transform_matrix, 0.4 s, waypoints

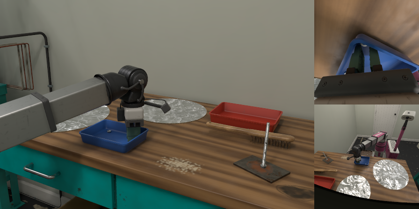R 261 749 16, 0 0 -100, 64 -77 0, 15. Camera 793 -59 436, -46 83 -31, 87 49 1
matrix: 0.771 0.637 0.000 0.261 0.637 -0.771 0.000 0.749 0.000 0.000 -1.000 0.016; gripper: 0.015

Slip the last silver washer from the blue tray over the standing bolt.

matrix: 0.771 0.637 0.001 0.258 0.637 -0.771 0.000 0.748 0.000 0.001 -1.000 0.017; gripper: 0.012
